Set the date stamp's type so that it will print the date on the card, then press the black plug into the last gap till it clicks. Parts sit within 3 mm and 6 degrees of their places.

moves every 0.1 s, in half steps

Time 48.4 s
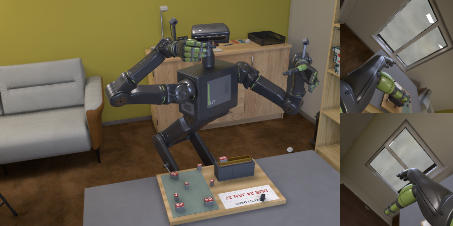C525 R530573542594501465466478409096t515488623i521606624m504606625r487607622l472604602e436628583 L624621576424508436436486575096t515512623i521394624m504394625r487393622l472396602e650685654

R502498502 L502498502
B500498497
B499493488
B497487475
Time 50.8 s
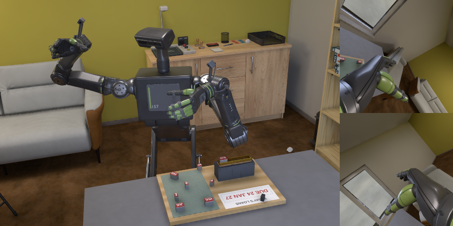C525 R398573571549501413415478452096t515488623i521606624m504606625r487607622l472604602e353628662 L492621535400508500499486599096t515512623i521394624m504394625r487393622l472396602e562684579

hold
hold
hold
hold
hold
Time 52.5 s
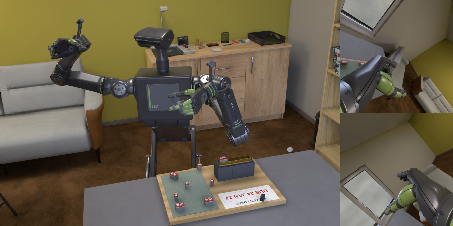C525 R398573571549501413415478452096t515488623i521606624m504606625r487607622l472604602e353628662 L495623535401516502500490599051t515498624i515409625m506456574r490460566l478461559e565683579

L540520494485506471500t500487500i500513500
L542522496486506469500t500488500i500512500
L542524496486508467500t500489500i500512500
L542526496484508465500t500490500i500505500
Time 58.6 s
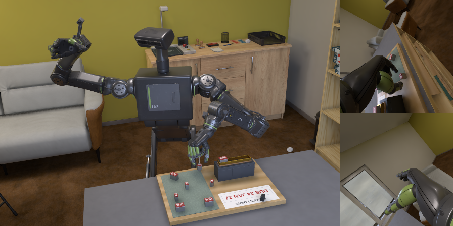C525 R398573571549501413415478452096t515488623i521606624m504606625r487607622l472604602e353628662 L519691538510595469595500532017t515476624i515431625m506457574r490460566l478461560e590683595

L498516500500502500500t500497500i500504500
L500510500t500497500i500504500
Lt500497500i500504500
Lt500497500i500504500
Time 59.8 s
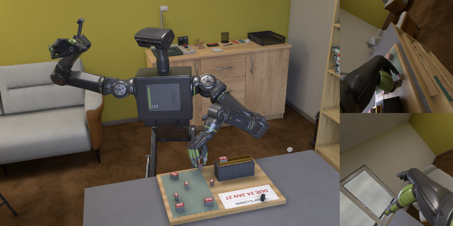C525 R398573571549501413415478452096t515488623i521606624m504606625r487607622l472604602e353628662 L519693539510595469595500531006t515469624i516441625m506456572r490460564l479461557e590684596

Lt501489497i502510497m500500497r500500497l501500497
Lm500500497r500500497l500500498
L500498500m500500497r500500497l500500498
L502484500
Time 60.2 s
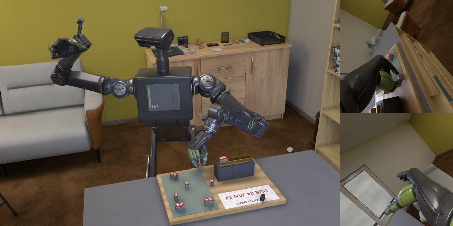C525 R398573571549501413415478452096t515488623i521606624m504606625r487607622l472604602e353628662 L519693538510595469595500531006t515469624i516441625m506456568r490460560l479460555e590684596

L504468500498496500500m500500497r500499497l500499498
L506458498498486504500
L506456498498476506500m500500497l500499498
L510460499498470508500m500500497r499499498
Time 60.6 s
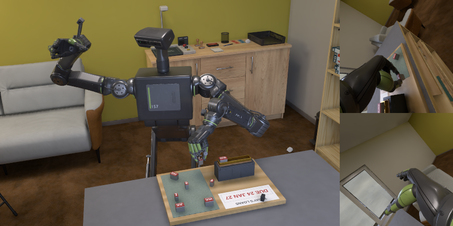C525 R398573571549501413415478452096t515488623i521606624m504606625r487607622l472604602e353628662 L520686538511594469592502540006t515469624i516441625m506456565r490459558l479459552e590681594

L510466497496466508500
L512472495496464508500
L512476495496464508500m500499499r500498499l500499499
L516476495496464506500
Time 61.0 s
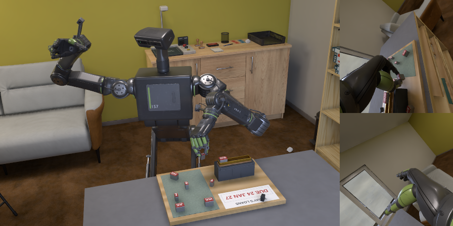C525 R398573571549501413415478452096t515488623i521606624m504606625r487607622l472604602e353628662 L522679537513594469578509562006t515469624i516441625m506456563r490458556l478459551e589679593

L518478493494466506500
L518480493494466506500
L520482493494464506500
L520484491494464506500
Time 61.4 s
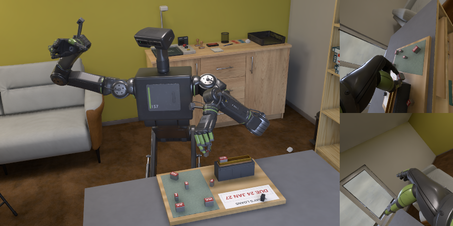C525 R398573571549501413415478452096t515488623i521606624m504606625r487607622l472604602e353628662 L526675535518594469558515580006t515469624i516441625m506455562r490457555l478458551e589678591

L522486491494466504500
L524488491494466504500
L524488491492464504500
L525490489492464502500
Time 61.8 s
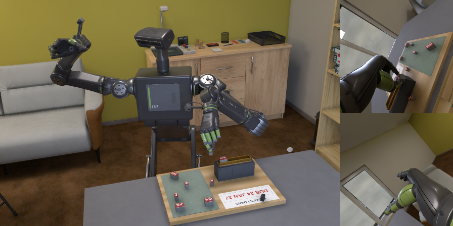C525 R398573571549501413415478452096t515488623i521606624m504606625r487607622l472604602e353628662 L531672533523593470534522591006t515469624i516441625m506455562r490457555l478458551e587677590

L525492489492466502500
L525494489492466502500
L527494489492464502500
L527494489492464500500
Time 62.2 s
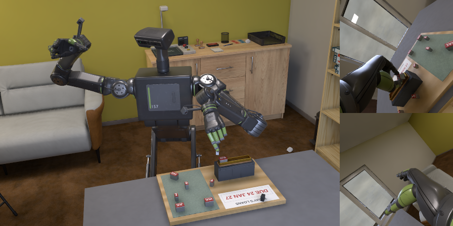C525 R398573571549501413415478452096t515488623i521606624m504606625r487607622l472604602e353628662 L537671531529591471509528596006t515469624i516441625m506455562r490457555l478458551e584677587

L525494489492466500500
L529494487492468500500e510464493
L533496486494470500500t502489497i501510497e532442500
L535502488496478500500e532460508
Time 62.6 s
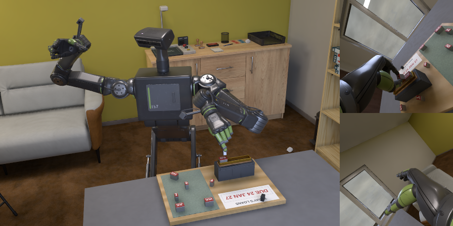C525 R398573571549501413415478452096t515488623i521606624m504606625r487607622l472604602e353628662 L543670528537589474486533593006t515469624i516440625m506455562r490457555l478458551e586670586

L531508490498490500500e517486511
L518506493
hold
hold
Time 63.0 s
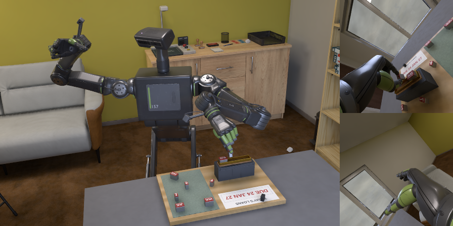C525 R398573571549501413415478452096t515488623i521606624m504606625r487607622l472604602e353628662 L547671527538589475482534592006t516469624i516440625m506455562r490457555l478458551e589668587

hold
hold
L498508502500498500500
L496516504
L498518504
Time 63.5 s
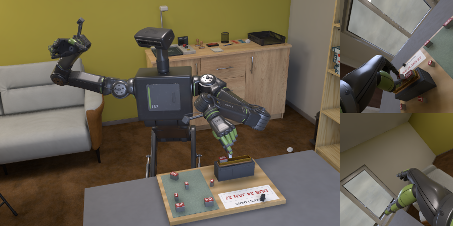C525 R398573571549501413415478452096t515488623i521606624m504606625r487607622l472604602e353628662 L547673527538589475481534592006t516469624i516440625m506455562r490457555l478458551e588669587

L500514502500500498500
L500508506502500500500
L498502508506500500500
L500500502516500503500e496486492
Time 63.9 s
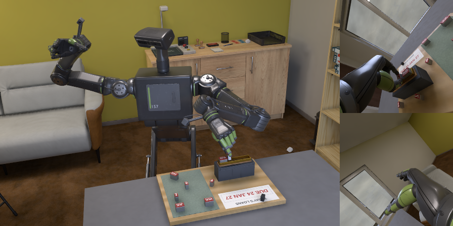C525 R398573571549501413415478452096t515488623i521606624m504606625r487607622l472604602e353628662 L546675528539589477481532593006t516468624i516440625m506455562r490457555l478458551e588670587

L500500494528500505500e497464486
L500502492532500508500e493464484
L500504492528500505500e491474486
L499506490526500505500e487484485
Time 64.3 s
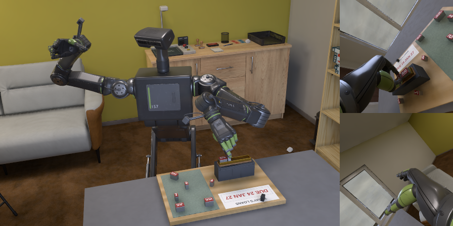C525 R398573571549501413415478452096t515488623i521606624m504606625r487607622l472604602e353628662 L546676527535594496480512597006t516468624i516440625m506455562r490457555l478458551e587664584

L499506488522500505500e489486487
L498508492514500503500e496486494
L500506496506500502500e500488498
L502502498
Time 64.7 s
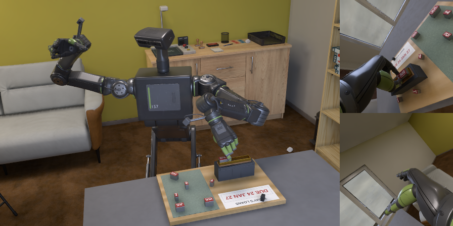C525 R398573571549501413415478452096t515488623i521606624m504606625r487607622l472604602e353628662 L546678526533594507479500598006t515468624i516440625m506455562r490457555l478458551e585661583

hold
L502500500500500500500
hold
Lt501493498i501509497
L500498500t500498499i500503499
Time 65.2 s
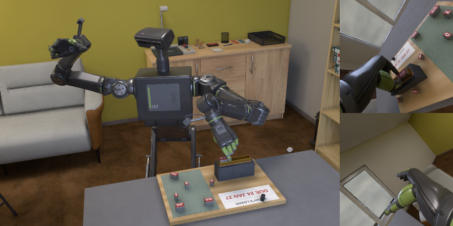C525 R398573571549501413415478452096t515488623i521606624m504606625r487607622l472604602e353628662 L546678525532594507479500598006t515468624i516440625m506455562r490457555l478458551e585661583

Lt500501500i500499500e502490500
L502496502t500503500i500497500
L500492502t500504500i500495500e504482500
L496482496t500506500i500492500m500501505r500502504l500502504e500472496
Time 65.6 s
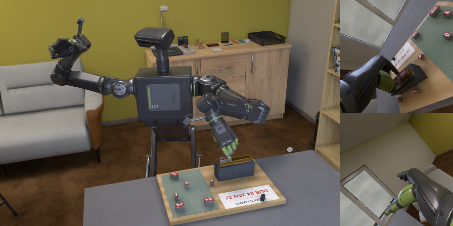C525 R398573571549501413415478452096t515488623i521606624m504606625r487607622l472604602e353628662 L545677526532594507479500598011t515472624i516437625m506455562r490457555l478458551e586658583

L491472490500496500500t500504500i499494500m500501504l500501503e493462490
L479474481500486500500m500501509r500502507l501502506e471462477
L469480472500474500500r500500504l501500503e452460466
Re500502500 L466488468500468500500m500500502r500500504l500500503e444450465
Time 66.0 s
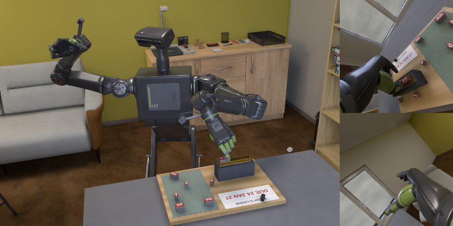C525 R398573571549501413415478452096t515488623i521606624m504606625r487607622l472604602e353628662 L541672521531594510469500595017t515475624i515431625m507457571r490459562l478460556e580650578

L467494470502464500500m500500502l500500502e443442471
L471500475500462500500m500500502r500500502e439448473
L473508475498462500500r500500502e439460477
L477518477500464500500m500499502l501500501e439472479
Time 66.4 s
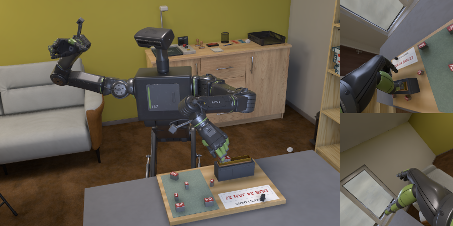C525 R398573571549501413415478452096t515488623i521606624m504606625r487607622l472604602e353628662 L534673515528594519444500583017t515476624i515431625m507457573r490459565l478460558e568639572

L481526481500464500500r500501501e443482483
L485532485500464500500e447494485
L489534487500464500500l500501501e449500487
L494538492500464500500e454506490
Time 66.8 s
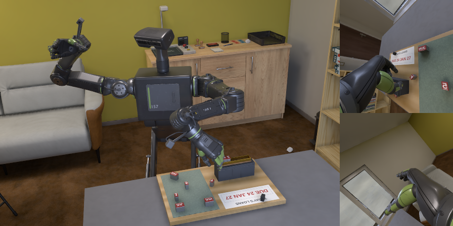C525 R398573570549501413415478452096t515488623i521606624m504606625r487607622l472604602e353628662 L530680512522594527424500564017t515476624i515431625m507456574r490460566l479461559e555637569

L498542496498468500500e462512490
L500542498500480500500e476512495
L500536500500490500500e484502497
L500520502
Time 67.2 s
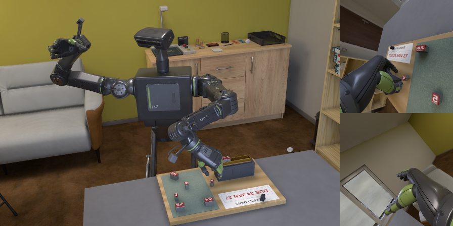C525 R398573570549501413415478452096t515488623i521606624m504606625r487607622l472604602e353628662 L529689511518594530414500551017t515476624i515431625m507456574r490460566l479461560e550639567

hold
hold
hold
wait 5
L502506502t500496500i500505500
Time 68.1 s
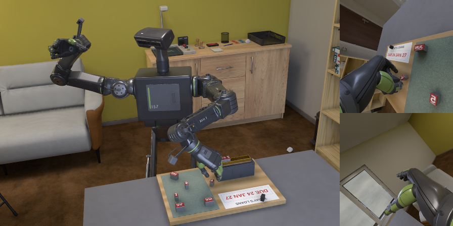C525 R398573571549501413415478452096t515488623i521606624m504606625r487607622l472604602e353628662 L529689511518594529414500551017t515476624i515431625m507456574r490460566l479461560e549639567

L500516502
L500520502i500505500e496498500
L500518502t500497500i501506500e496496500
Li501505500e498498500
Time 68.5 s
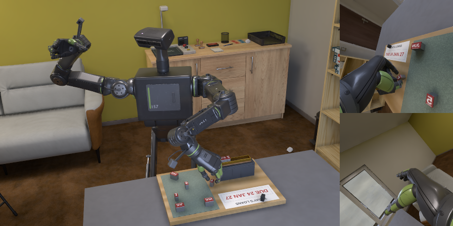C525 R398573570549501413415478452096t515488623i521606624m504606625r487607622l472604602e353628662 L529693511518594529414500551010t515471624i515437626m507456574r490460566l479461560e549639567

Lt500497501i501506500
Lt500497500i501505500
Lt500496500i500505500
Lt500495500i500506500
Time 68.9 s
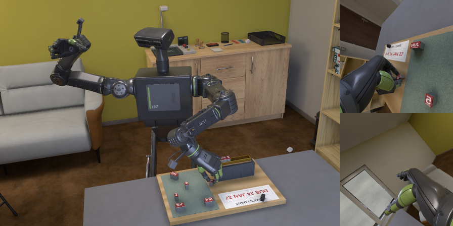C525 R398573571549501413415478452096t515488623i521606624m504606625r487607622l472604602e353628662 L529694511518594529414500551004t515468624i516443626m507456574r490460566l479461560e549639567

Lt500499499i500502499
L500498502500502500500t500495498i501506497m500500499r500500499l500500499
L496492502500504500500t501490497i502510496m500500497r500500497l501500497
L492486504500508500500t501488497i502511496e500482504
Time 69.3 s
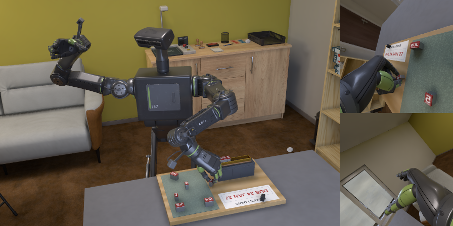C525 R398573570549501413415478452096t515488623i521606624m504606625r487607622l472604602e353628662 L528693511518594529414500552002t515468624i516445625m507456573r490460565l479461559e549639567

L490486503500520502500m500500497r500500497l501499497e506472504
L490492503500530500500i502511496m500500497r500500497l501500497e516476507
L494496506500536500500m500500497r500500497l500500498
L494496504500538500500m500500497r500500497l500500498
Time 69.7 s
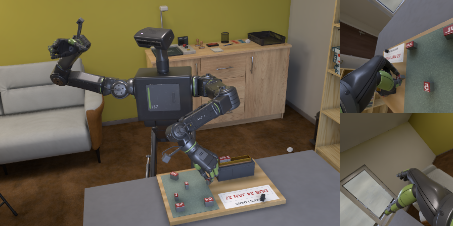C525 R398573571549501413415478452096t515488623i521606624m504606625r487607622l472604602e353628662 L526692512524594525426500568002t515467624i517445625m507456569r490460561l479461555e552634569

L494496504500538500500
L492496504500538502500m500500497r500499497l500499498
L494498506500538502500
L494498506498538500500m500500497l500499498
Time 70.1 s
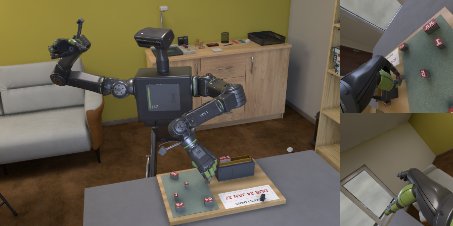C525 R398573570549501413415478452096t515488623i521606624m504606625r487607622l472604602e353628662 L524691512529594518449500586002t515467624i517445625m507456566r490459558l479460553e559633570

L494498504498538500500m500500497r499499499e529488512
L494498504500538500500e530498510
L494498506500538500500
L494500506500540502500m500499500r500499499l500499499
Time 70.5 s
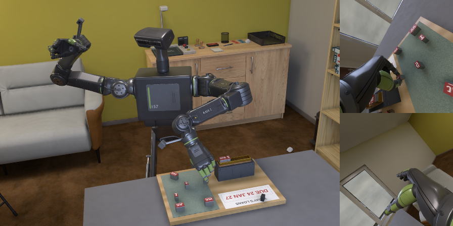C525 R398573571549501413415478452096t515488623i521606624m504606625r487607622l472604602e353628662 L523692512534594508476500597002t515467624i517445625m507456563r490459557l478459551e565632573

L494498504500540502500
L496498504500538500500
L496500504498538500500
L496500504500538500500
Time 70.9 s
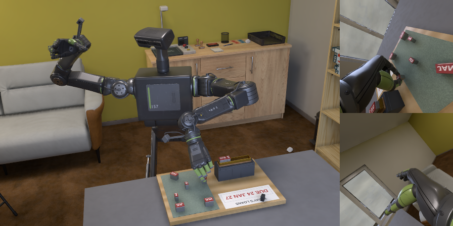C525 R398573571549501413415478452096t515488623i521606624m504606625r487607622l472604602e353628662 L521692512534594498505500600002t515467624i517445625m507455563r490458556l478458551e572633575

L496500504500536500500
L494502504500532502500
L494508504500524502500e516500509
L494510504500516500500
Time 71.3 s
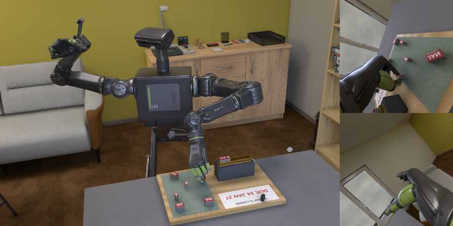C525 R398573571549501413415478452096t515488623i521606624m504606625r487607622l472604602e353628662 L519693512533594490529500596002t515467624i517445626m507455563r490458556l478458551e577634578

hold
Lt502489497r500499500
L502500502
hold
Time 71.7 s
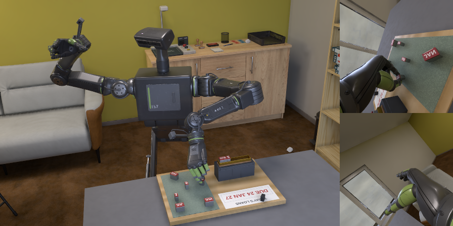C525 R398573571549501413415478452096t515488623i521606624m504606625r487607622l472604602e353628662 L519694513533594489532500595002t515467624i517445626m507455563r490457556l478458551e577634578

hold
hold
Lt501495498i500506498
L502498500t499500500i500501500
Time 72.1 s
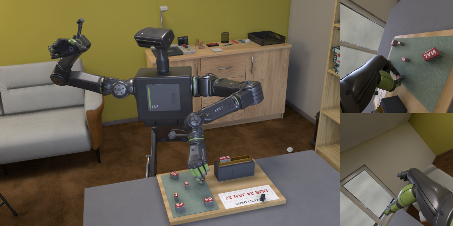C525 R398573571549501413415478452096t515488623i521606624m504606625r487607622l472604602e353628662 L519694513533594489531500595003t515467624i516445626m507455563r490457556l478458551e577634578

L502496500t500502500i500498500
L502494500t500504500i500496500
L502486500500498502500t500510500i499487500m500500502r500501502l500501501
L504478500500494502500t500511500i499485500m500501506r500500504l501502505
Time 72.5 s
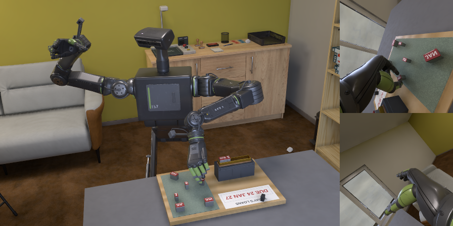C525 R398573571549501413415478452096t515488623i521606624m504606625r487607622l472604602e353628662 L519692513532594490530500595014t515475624i516436626m507455564r490458557l478459551e577634578

L504482500502482506500t500506500m500501504r500501503l500501504
L502490500501472510500i499496500m499501507r500502506l501502504
L502496500501466510500r500502505l501501504
L502496500501464512500m500500505r500501505l501500504
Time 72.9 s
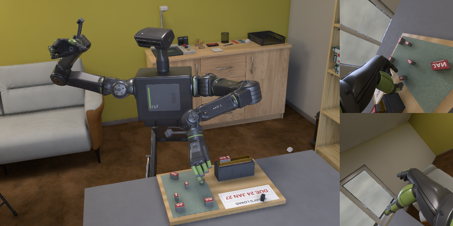C525 R398573571549501413415478452096t515488623i521606624m504606625r487607622l472604602e353628662 L519690513527596497510501600021t515478624i515428626m506457572r490460564l479461557e575633577

L504496498501464512500r500500502
L506496498501464512500r500500502
L504496500499464512500r500500501l500500501e484496493
L504496500497464512500
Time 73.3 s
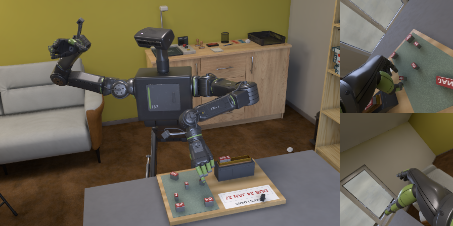C525 R398573571549501413415478452096t515488623i521606624m504606625r487607622l472604602e353628662 L519690512518598503482500598021t515478624i515428626m507456574r490460566l479461559e572633575

L504496500497464512500
L504496502497464512500
L504496502495464512500
L504496502495462512500
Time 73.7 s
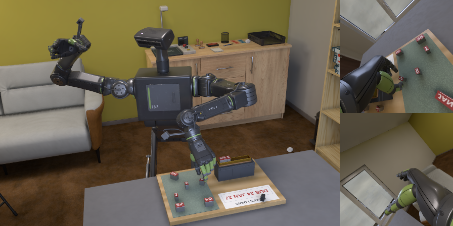C525 R398573571549501413415478452096t515488623i521606624m504606625r487607622l472604602e353628662 L519689513508600504456500590021t515478624i515428626m507456574r490460566l479461560e570634574

L504496502493462512500
L504496502494464510500e488498495
L504498502494464510500
L504496502492464510500
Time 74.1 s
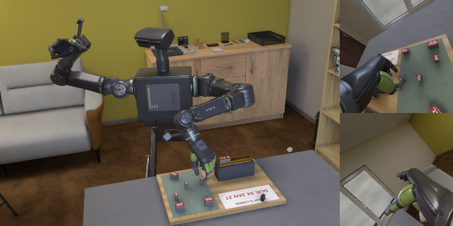C525 R398573571549501413415478452096t515488623i521606624m504606625r487607622l472604602e353628662 L519689513500600499433500574021t515478624i515428626m507456574r490460566l479461560e568634573

L504498502492464510500
L504496502492464508500
L504496504492464508500
L504498504490464507500e486500495
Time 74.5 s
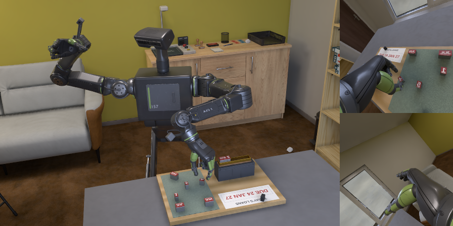C525 R398573571549501413415478452096t515488623i521606624m504606625r487607622l472604602e353628662 L520688513495600492415500553021t515478624i515428626m507456574r490460566l479461560e565636572

L504498504490464505500
L504496504492468506500
L506500504494476504500
L506504504496484502500
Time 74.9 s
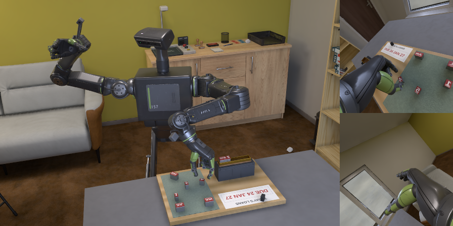C525 R398573571549501413415478452096t515488623i521606624m504606625r487607622l472604602e353628662 L520689513494599484406500534021t515478624i515428626m507456574r490460566l479461560e563636571

hold
hold
hold
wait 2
L502508502498502500500t500495500i500507499
